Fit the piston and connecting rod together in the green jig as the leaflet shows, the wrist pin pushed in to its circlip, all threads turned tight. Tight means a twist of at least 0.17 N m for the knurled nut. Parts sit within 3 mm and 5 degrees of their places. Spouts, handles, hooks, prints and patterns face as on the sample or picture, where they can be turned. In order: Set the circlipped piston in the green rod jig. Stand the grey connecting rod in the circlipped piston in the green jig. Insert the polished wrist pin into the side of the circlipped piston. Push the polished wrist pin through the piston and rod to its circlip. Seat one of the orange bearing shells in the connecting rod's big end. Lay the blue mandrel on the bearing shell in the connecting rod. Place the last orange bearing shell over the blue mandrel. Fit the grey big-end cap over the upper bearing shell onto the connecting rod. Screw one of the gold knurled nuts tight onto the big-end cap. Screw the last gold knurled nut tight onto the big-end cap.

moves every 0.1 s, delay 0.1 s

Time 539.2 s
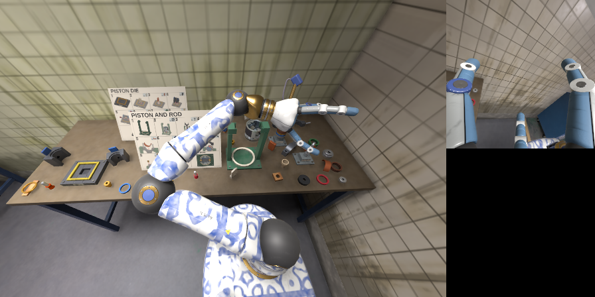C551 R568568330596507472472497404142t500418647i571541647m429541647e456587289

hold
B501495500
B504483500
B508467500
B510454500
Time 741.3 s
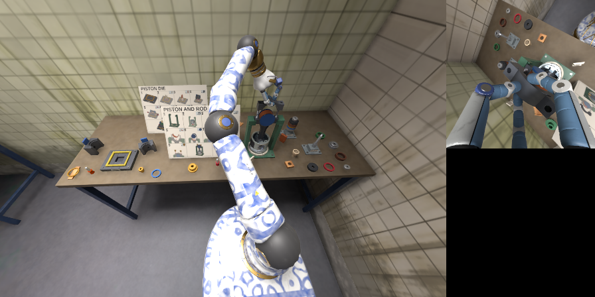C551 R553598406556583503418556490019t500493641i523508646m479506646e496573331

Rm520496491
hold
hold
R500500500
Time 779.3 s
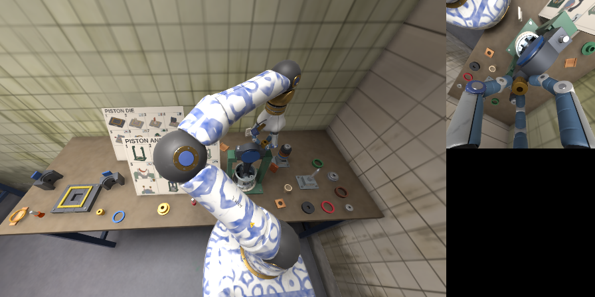C551 R537607349501600499474501596033t500475646i521512646m479512646e478556294

Rt500511500i491495500m510495500
Rt500506500i495497500m505498500
R500500500t500505496i493496495m507496495
Rt500517490i479487485m521488485
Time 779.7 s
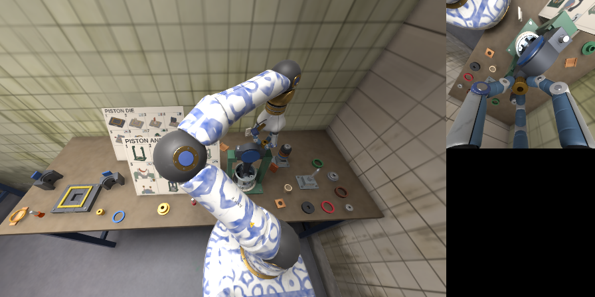C551 R537607349501600499474501597024t500480648i517510647m483510647e478556294

Rt500527482i468481473m532481473
Rt500527483
hold
hold
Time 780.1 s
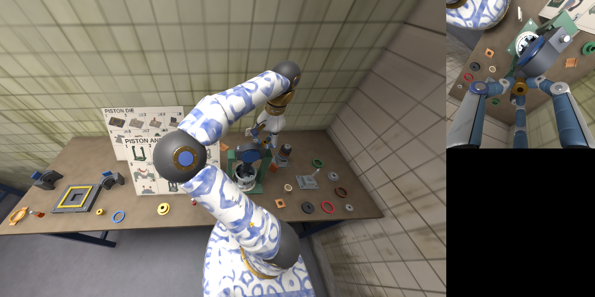C551 R537608349501600499474501597020t500481645i515510645m485509645e478556294

R500499500500504500500i470481475
R500499500501508500500
R500498501501509500500
R500498500500509500500
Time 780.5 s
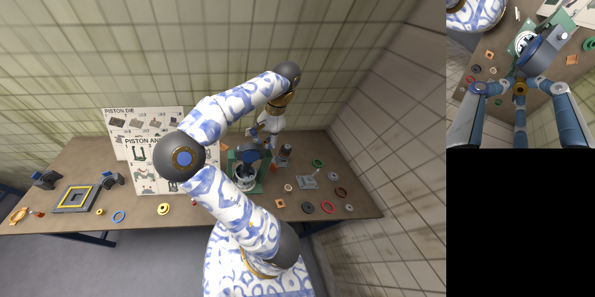C551 R537608349501600500483500599020t500481645i515509645m485509644e477557295

R500499501500509500500
R500499501500510500500
R500498500500510499500
R500498500500509499500
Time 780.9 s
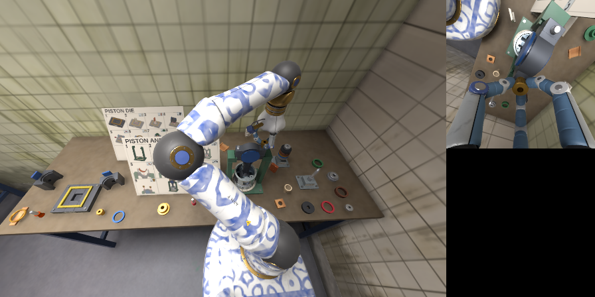C551 R537608349501600499497501600020t500481645i516509645m486509644e476560297

R500498500500509500500
R500498500500510500500
R500498501500510500500
R500498501501509500500
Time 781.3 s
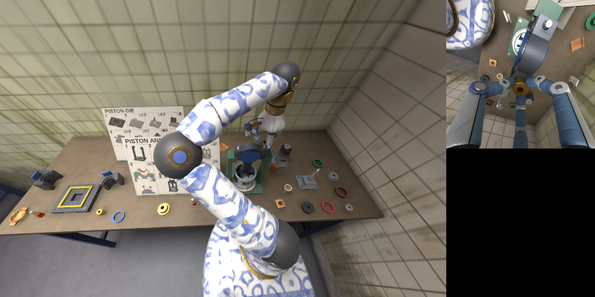C551 R537608349501600499511501599020t500481645i515509645m486509644e475562299

R500498500501509500500
R499499500500510500500
R499498501500510500500
R499498501500509500500
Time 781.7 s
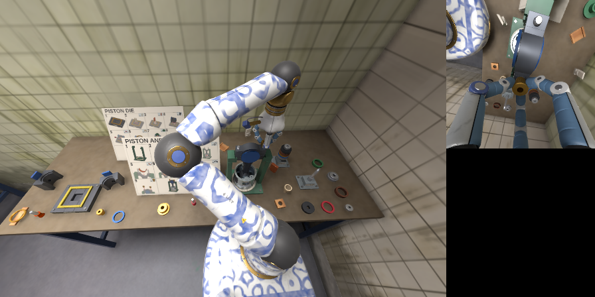C551 R537608349501600499525501597020t500481645i515509644m485509644e474564301

R499498501500509499500
R499498501500509500500i470480475m529481476
R499498501501509500500
R500498501501509500500
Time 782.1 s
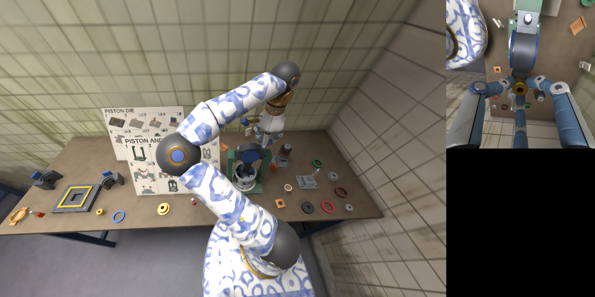C551 R537608349501600499538500593020t500481645i515509644m485508644e473567303

hold
R499498501500502500500
hold
hold
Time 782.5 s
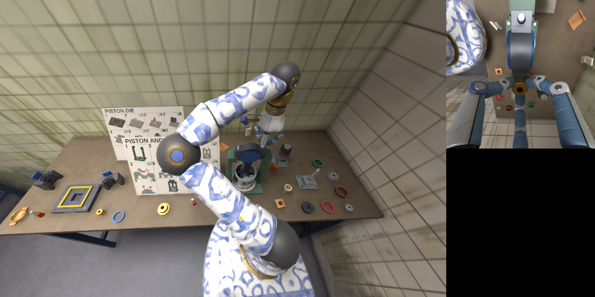C551 R537608349501600499543500591020t500481645i515509644m485508644e473568304

R500500500
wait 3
Rt500523487i474482481m526484481
Rt500510495i488492493m512493493
Rt500499500i500500501m500500501
Rt500499500i501500500m499500500
Rt500499500i501501500m499501500
hold
R500500500500499500500
R500499500500482500500t500495500i505503500m494503500
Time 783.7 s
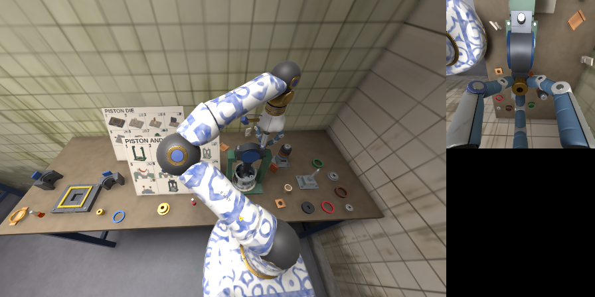C551 R538608349501600499542500591025t500478645i517510645m483510645e473567304

R500499500499460500500t500497501i504502501m496503501
R500499500499447501500i503501501m497502501
R500499500499446501500t500501501
R500499500500463500500t500501500
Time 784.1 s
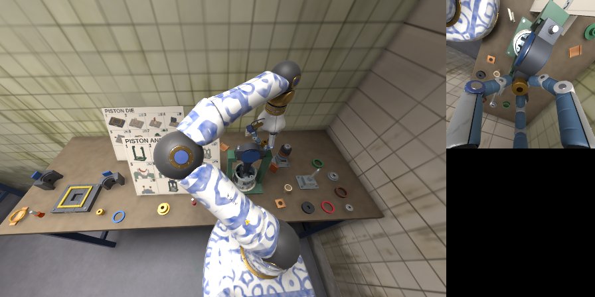C551 R537607349501600499476501597033t500475646i521512646m479512646e478557295

R500499500500484500500
Ri501500500
R500500500t500501500i500500501
Rt500506500i495497500m505497500
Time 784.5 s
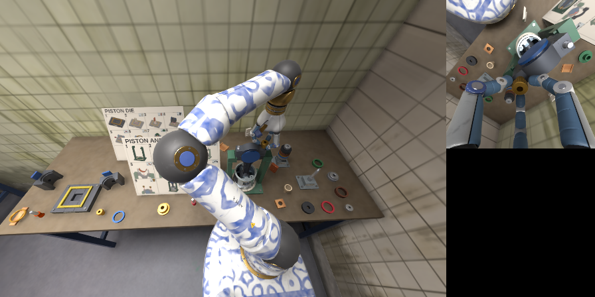C551 R537607349501600499462501593033t500476646i521512646m479512646e479555293

Rt500511500i490495500m510495500
Rt500506500i494497499m506497500
Rt500508495i489494494m510494494
Rt500519488i476486482m523486483
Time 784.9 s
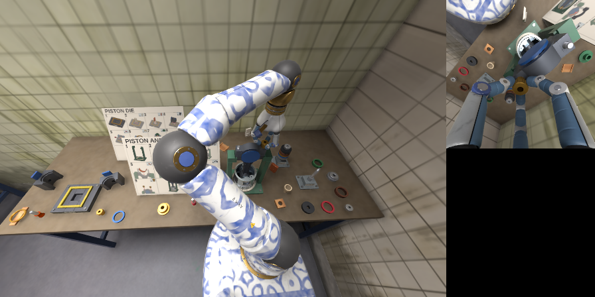C551 R537607349501600499463501593023t500480647i517510647m483510647e479555293

Rt500528481i467480471m533481471
Ri468481473m532482474
Rm531483475
Ri469481474
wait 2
R500498501500503500500
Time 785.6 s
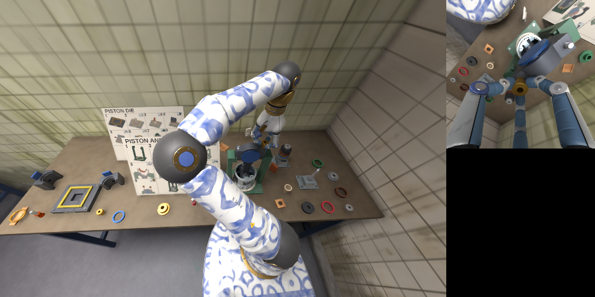C551 R537608349501600499463501593020t500481645i515509645m485508645e479555293

R500498501500507500500
R500499500500509500500e499502502
R500499500500509500500
R500498500500510500500
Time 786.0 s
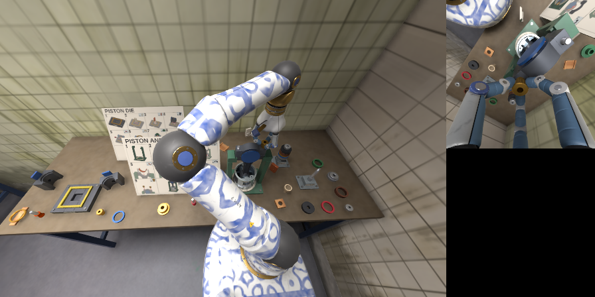C551 R537608349501600499473501596020t500481645i515509645m485509645e478557295

R500498501500510499500
R500498501501509499500
R500498500501509500500
R500499500500510500500
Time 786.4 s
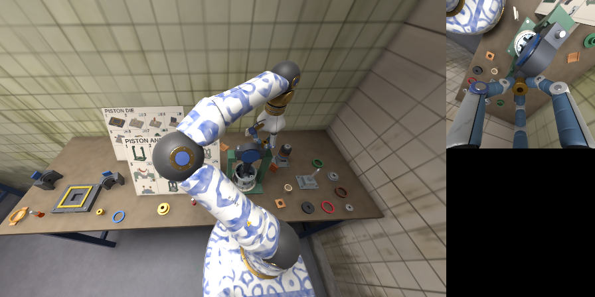C551 R537608349501600500487501599020t500481645i515509645m485509645e476559296

R500498501500510500500
R500498501500509500500
R500499500500509500500
R500498500500510500500
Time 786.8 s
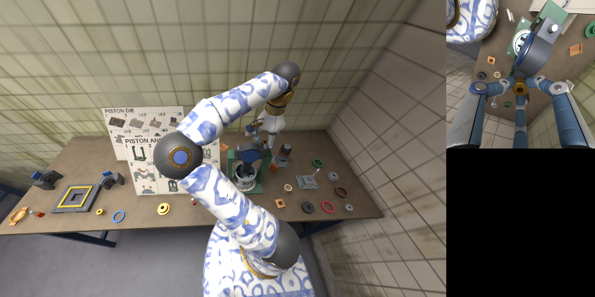C551 R537608349501600499501501600020t500481645i515509645m485508645e475561298

R500498501500510500500
R500498501500509500500
R500498500501509499500
R500498500501509499500
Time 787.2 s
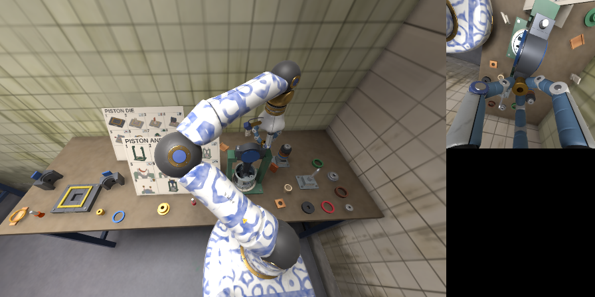C551 R537608349501600499515500599020t500481645i515509645m485508645e474564300

R500498501500509500500
R500498501500510500500
R500498501500510500500
R500498501500506500500
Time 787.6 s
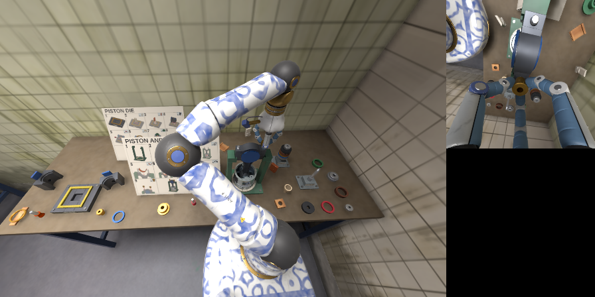C551 R537608349501600499529500596020t500481645i515509645m485508645e474566303

hold
Ri470480474m530482475
hold
R500500500
hold
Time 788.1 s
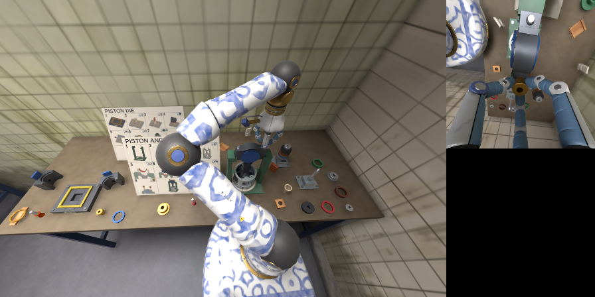C551 R537608349501600499531500595020t500481645i516508645m485508645e473566303

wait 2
Rt500525485i470482476m529483477
Rt500513494i484490491m515491491
Rt500499500i499500500m501500500
Ri501500500m499500500
Rt500499500i501500500m499501500
Rt500499500i501500500m499501500
hold
Ri501500499m500500499
Rt500501499i500499499m501499499
R500499500500487500500t500496500i505503500m495503500
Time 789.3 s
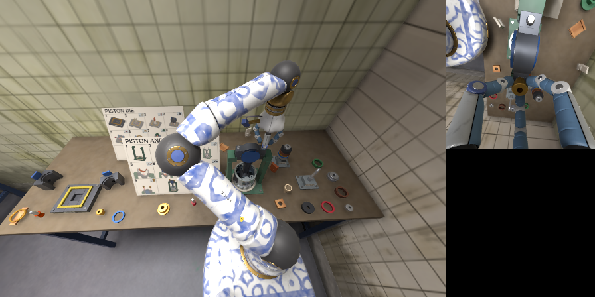C551 R537608349501600499531500595026t500478646i518509645m482510645e473566303

R500498500500466500500t500494501i506504501m493505501
R500498500499452501500t500494501i506504501m493505501
R501499500499447501500i503503501m496503501
R501500500499447501500i502502501m499501501
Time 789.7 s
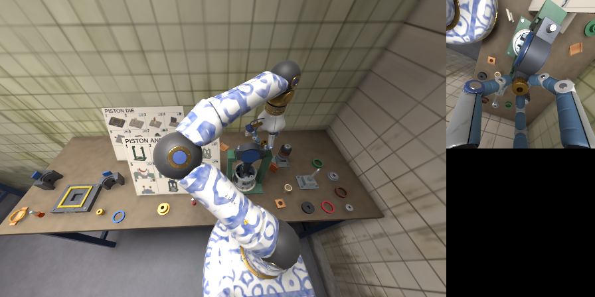C551 R537607349501600499480501598039t500472646i524512646m476514646e478557295

R500500500499447501500e521472475
R500500500500447500500
R501500500500447500500
R500500500499447501500
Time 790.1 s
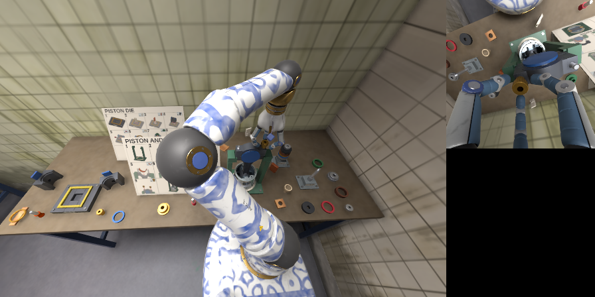C551 R537607349501600499417501555041t500472646i525514647m475514647e487546285

R500499500499447501500e513489491
R500499500499448501500e502498498
R499500500499448500500e498501501
R500500500500447501500e499501500
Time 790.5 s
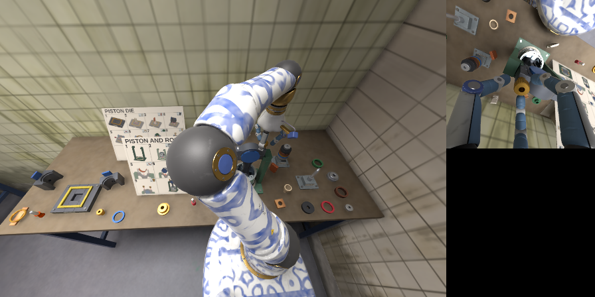C551 R537607349501600498402500481041t500472646i525514647m475514647e491543283

R501500500500447501500e499501500
R500500500499447501500e499501500
R499500500499447501500e503498498
R500499500499447501500e504497497
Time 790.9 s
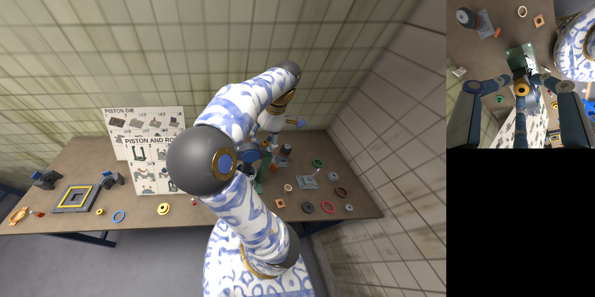C551 R537607349501600498444499417041t500472646i525514647m475514647e491543283

R501499500499447501500e502498498
R500500500499447501500e500500499
R500500500500447501500e499500499
R500500500500447501500e499500499
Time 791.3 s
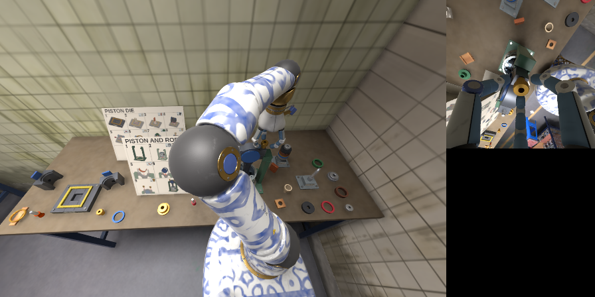C551 R537607349501600498518498402041t500472646i525514647m475514647e492542282

R501500500499447501500e499500499
R500500500499447501500e500500500
R500499500499447501500e500500499
R500499500499447501500e500500499
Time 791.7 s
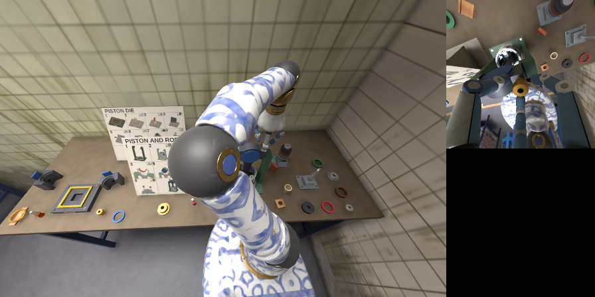C551 R537607349502600498582498443041t500472646i525514647m475514647e492542282

R500500500499447501500i499500500e500500499
R500500500499447501500m501499500e507495494
R501500500499447501500t500504499i493497498m507496498
R501500500500461501500t500502500i498499500m502499500
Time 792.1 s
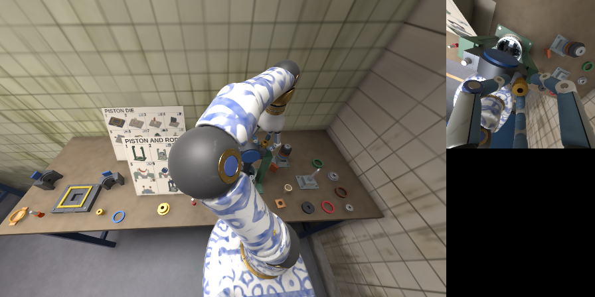C551 R537607349502600499599498517040t500472646i524514647m476514647e496540279

R501500500500482501500t500503500i496498499m504498499
Rt500508498i490494496m510494496
Rt500501500i499499500m501499500
Rt500504498i495497498m505497498
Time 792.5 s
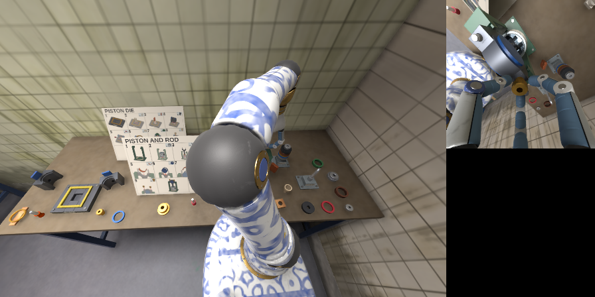C551 R537607349502600499591499542025t500478645i517510644m482510645e499538278

R500500500500500500500t500508497i491495496m511494495
Rt500513494i484491491m517490490
Rm516491491
Rt500506498i492495496m510495496
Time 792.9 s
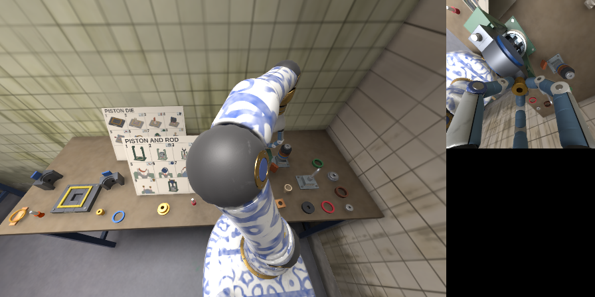C551 R537607349501600499591499542022t500479645i515509644m484509645e499538278

R500499500m509495496
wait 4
R500500500
hold
hold
R499500500501522499500
R499500500501543499500
R499500500501552499500t500507497i491495496m510494495
R500500500501553499500t500509496i489493494m512492493
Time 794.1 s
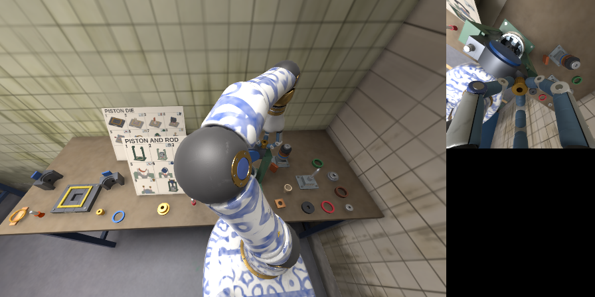C551 R537607349502600499600498503022t500480645i515509644m484510645e490543282

R499500500501554499500t500510496i487492493m514491492
R499500501501553500500t500511495i486492492m515491491
R500500501501553500500e478527527
R500500501500553499500i486491492
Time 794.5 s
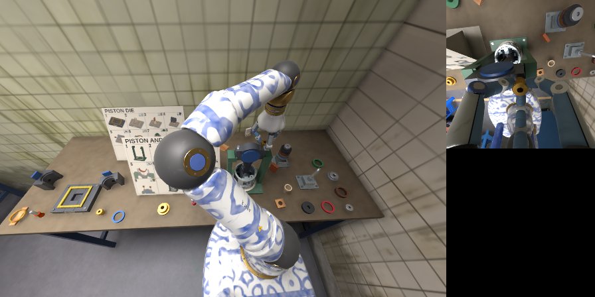C551 R537607349501600499573498431021t500481644i515509644m484510644e479554292

R499500501500553499500
R499500501501553499500
R500500501501553499500e493519516
R500500501501553499500e499506506
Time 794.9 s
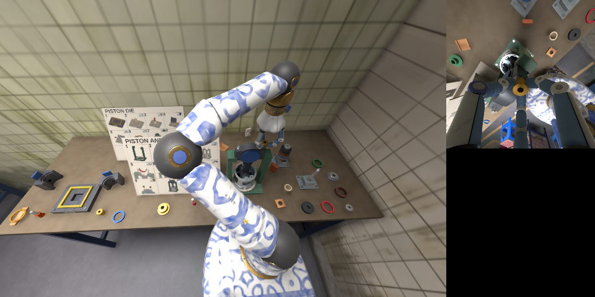C551 R537608349502600498503498400021t500481644i516509644m485510644e474565301

R500500501501553500500t500509496i484491491m513489492e501501502
R500500501501553500500e501498500
R500499502500553499500e500500501
R500500501500553499500e500500500
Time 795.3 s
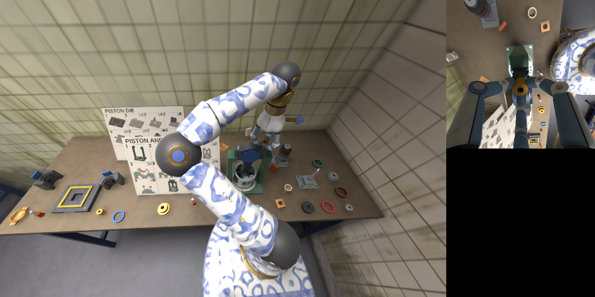C551 R537608349501600499432499427021t500481644i516509644m485510644e474565302

R500500501501553499500e500501500
R500499501501553499500e500499499
R500500501501553499500e501498498
R500500501501553499500e501499499
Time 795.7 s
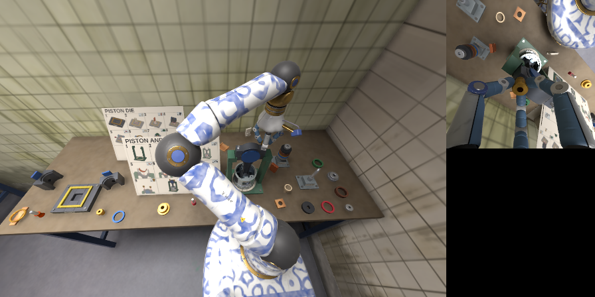C551 R537608349501600499400501496021t500480645i516509644m485509644e474565302

R501499500501553500500e501498499
R501500500501553500500e500500501
R501500500501553499500e500500500
R500499500500554499500t500511495i485493492m513491493e500501500
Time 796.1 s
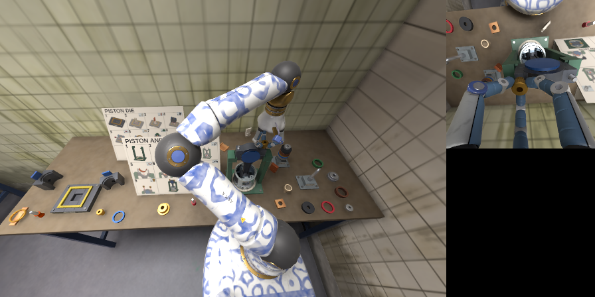C551 R537608349501600500426501567021t500480645i516508644m485509644e474565302

R500499500500554500500e500500500
R500500500501553500500e500499499
R500500499501553499500e499500499
R500500499501550499500e498505503
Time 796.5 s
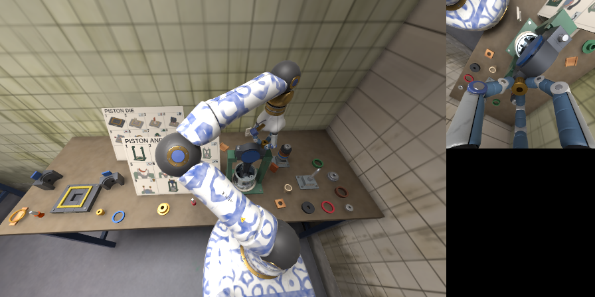C551 R537608349501600499495501600021t500480645i515509644m484509644e474565302

R500500500500532500500
R499499500500512500500
Rt500508496i488494494m511492494
Rt500506497i491496496m508494496
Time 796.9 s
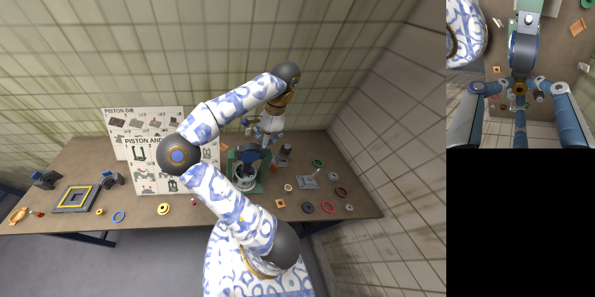C551 R537608349502600499533500594021t500480645i515509644m484509645e473567303

R500500499t500505498i494497497m507495497
Rt500502499i498499499m503499499
R500500499500496500500t500499500i501500500m500501500
R500500500500478500500i501500500m499500500
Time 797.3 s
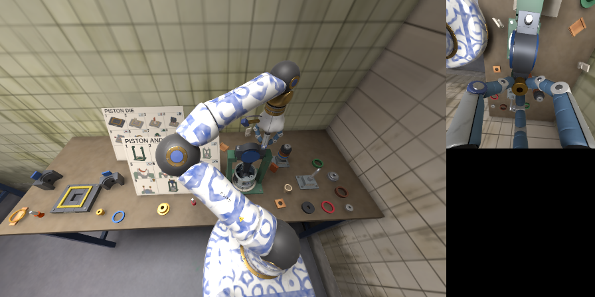C551 R537608349502600499532500595023t500479645i516510644m483510645e473567303

R500500500499459501500t500498500i501500500m499501500
R500500499499449501500t500497500i502501500m498501500
R500500500499447501500t500497500i503501500m498502500e516470474
R500499500499447501500
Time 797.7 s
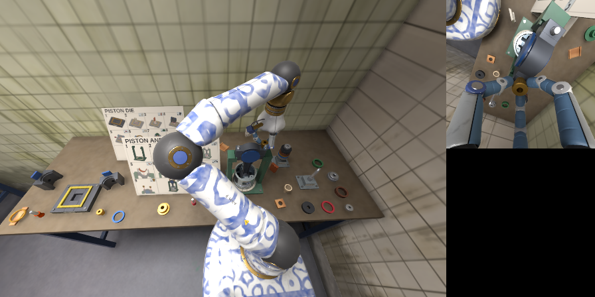C551 R537608349501600499474501597028t500476645i517511645m481510645e478556294

R501499500499447501500i504502500m497502500
R501500500500447500500t500498501i504502501m496502501
R500500500500447500500t500497502i504502502m496502501e526475476
R500500500499447501500i504502502m497502501e523480482
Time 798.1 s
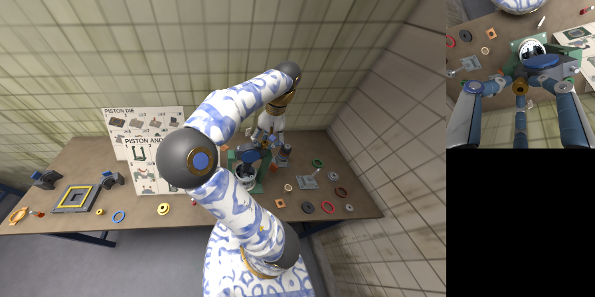C551 R537608349501600499413501550035t500474645i521513645m478513646e488545284

R501500500499447501500e512491492
R500500500499447501500t500499500e502498498
R499500500499447500500e499500500
R500499500500447501500e499500500
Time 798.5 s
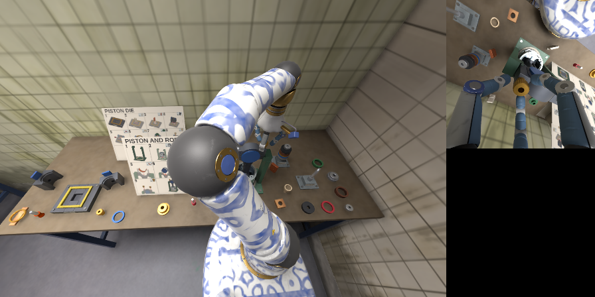C551 R537608349501600498403500475040t500472647i524514647m476514646e491543282

R500500500500447501500e499501500
R500500500499447501500e499501500
R500500500499446501500e500501500
R500499500499446501500e500500500
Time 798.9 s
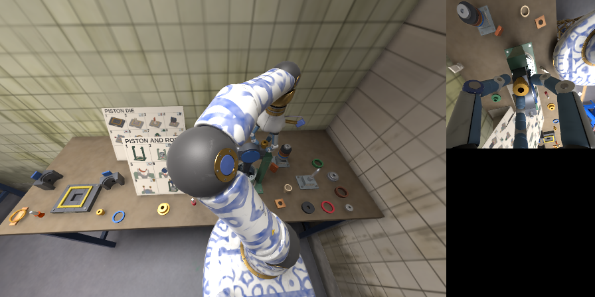C551 R537608349501600498449499414041t500471647i524514647m476514646e491543282

R500499500499447501500e499500499
R500500500500447501500e499500499
R501500500500447501500e499500499
R501500500499447501500e499500499
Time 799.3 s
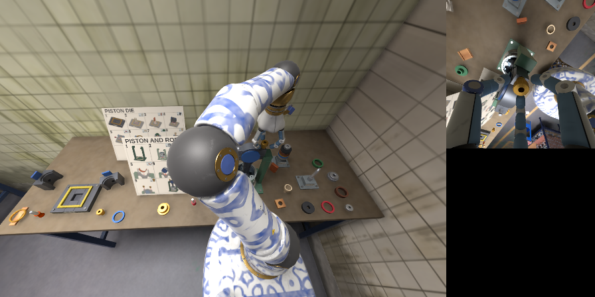C551 R537608349501600498525498403041t500471647i524514647m476514646e491543282

R500500500499447501500e500500500
R500500500499447501500e500500499
R500500500499447501500e500500499
R500500500499446501500e500500499
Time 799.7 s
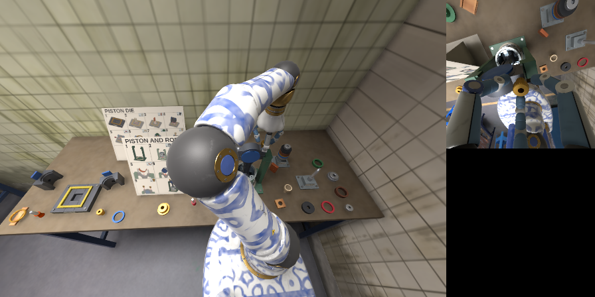C551 R537608349502600498586498449041t500471647i524514647m476514646e491543282

R500500500499446501500t500503500i498498500m502499500e502498497
R500500500499447501500t500503499i497498499m503498499e513491491
R500500500499451501500t500508497i490494496m510495496
R501499500500469501500t500501500i499499500m501500500
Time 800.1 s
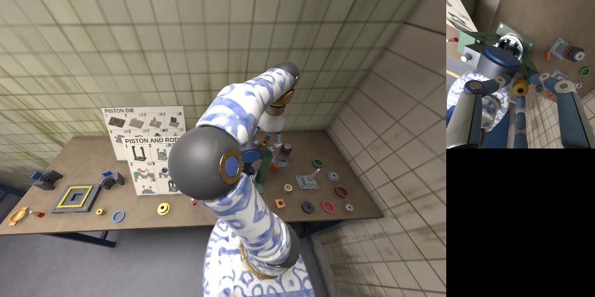C551 R537608349502600499597498524036t500474646i522513646m478513646e497539279

R501499500500488501500t500505499i493496498m506496498
R500500500500498500500t500498502i503502502m497502502
Rt500502500i497499500m503498500
Rt500506498i492496497m508495497
